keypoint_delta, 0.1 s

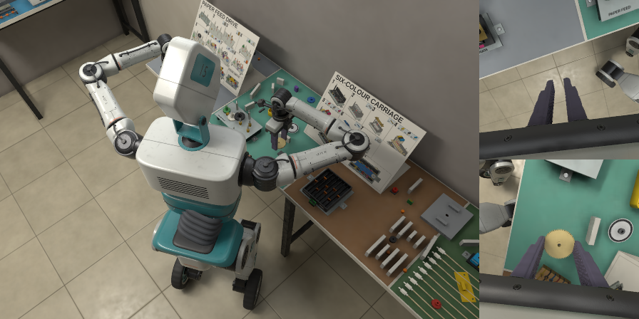R 92 1271 958, 0 100 1, 64 -1 77, 53. L -336 1212 1210, 0 100 0, 50 0 -87, 19. Base. Camera 2150, -5 82 57, 100 6 0

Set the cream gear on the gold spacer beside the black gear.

R479466520505499505492501490 L500500500500500500500500500 B500500500
